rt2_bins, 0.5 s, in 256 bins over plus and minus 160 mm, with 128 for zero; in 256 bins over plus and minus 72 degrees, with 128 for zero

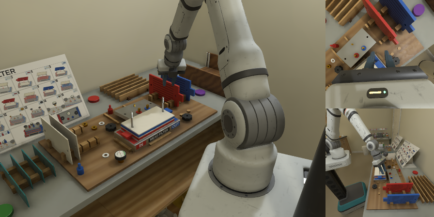R 431 -477 178, 22 -33 -92, -85 -52 -2, 28. Base. Camera 55 580 703, 31 -81 -50, -93 -36 1

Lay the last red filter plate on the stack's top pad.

0 157 81 124 143 147 155 191 128 128 128
